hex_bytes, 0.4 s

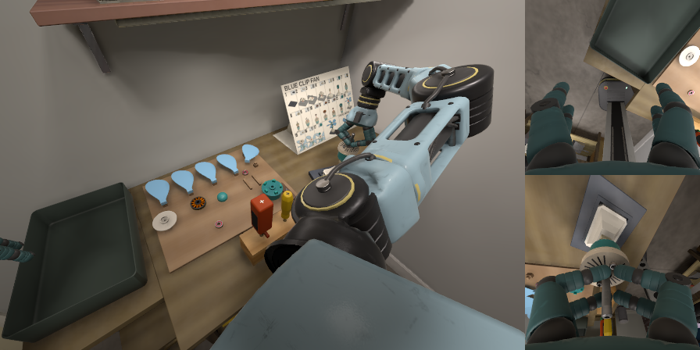R 296 423 552, -14 96 -25, 72 -8 -69, 2, tips 19 -9 109, 19 9 109, -19 9 108, -19 -8 108. L -427 322 90, 0 100 0, 47 0 88, 112, tips 19 66 131, 19 -66 131, -19 -66 131, -19 66 131. Base. Head -62 45. Camera 1401, 0 71 71, 100 0 0

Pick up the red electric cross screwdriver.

800800800800800800E548007ED80080081280080082280E8007D2810800800800800800800000800800800800800800800800800800800800800800800800800
